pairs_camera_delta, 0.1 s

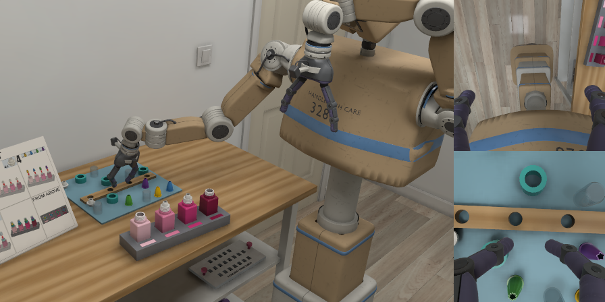R -364 104 1820, -29 73 61, 70 -27 66, 37, tips 0 -27 146, 0 26 147. L 194 -83 1262, -7 90 44, -72 -35 61, 126, tips 0 75 146, 0 -74 147. Base. Camera 973, 7 -90 -44

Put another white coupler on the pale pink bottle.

R: position x=+0 y=+0 z=-1 rotation rx=+0.1 ry=+0.0 rz=-0.1 grip=+1 index index_x=+0 index_y=+1 index_z=+0 | L: position x=-1 y=+1 z=-1 rotation rx=+0.1 ry=+0.0 rz=+0.0 | base forward=+21 left=+0 turn_left=+0.0
